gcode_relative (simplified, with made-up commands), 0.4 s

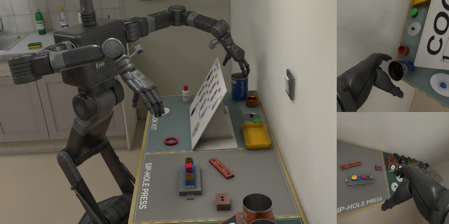R 538 -282 335, 0 1 -100, 100 0 0, 96, tips 15 -12 123, 21 106 124, 4 106 125, -13 107 122, -28 104 102. L 399 540 177, -28 30 -91, -96 -6 28, 96, tips 13 10 124, 23 -114 120, 3 -121 123, -10 -40 66, -21 -39 59. Base. Camera 1399 -1220 925, -57 70 -43, 79 60 -8

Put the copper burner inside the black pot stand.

T1 G91 G1 X0.4 Y-0.1 Z-0.2
T2 G91 G1 X26.8 Y-22.8 Z-3.3 A-0.4 B1.6 C15.5 S96.0
